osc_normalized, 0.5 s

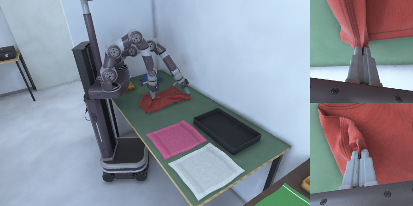R 337 -65 873, -5 8 -100, -50 86 10, 4. L 628 57 830, 48 4 -88, -10 100 -1, 2. Base. Camera 441 -1406 1629, -6 85 -52, 100 3 -7

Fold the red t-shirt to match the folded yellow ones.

[-0.104, 0.143, -0.209, 0.030, 0.019, -0.001, 0.98, -0.027, 0.045, -0.048, 0.000, 0.000, 0.000, 0.91, 0.000, 0.000, 0.000]
